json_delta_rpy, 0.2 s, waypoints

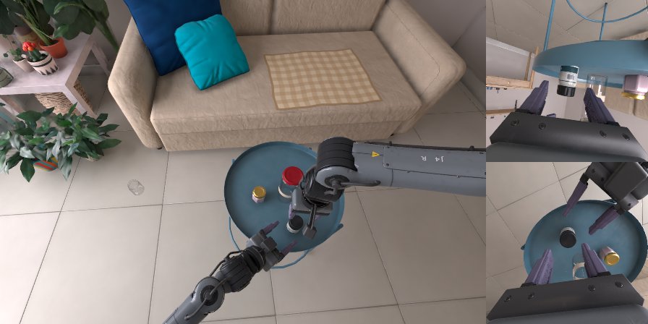R 427 -203 653, 0 0 -100, 21 98 0, 55. L 394 -152 569, 50 -76 -42, 84 55 0, 69. Base. Head -6 58. Camera 228 -7 1300, 52 -5 -85, -10 -100 0

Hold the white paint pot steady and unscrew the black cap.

{"left": {"position": {"x": 5.4, "y": -6.6, "z": -6.0}}, "base": {"forward": 0.0, "left": -0.2, "turn_left": 0.0}}
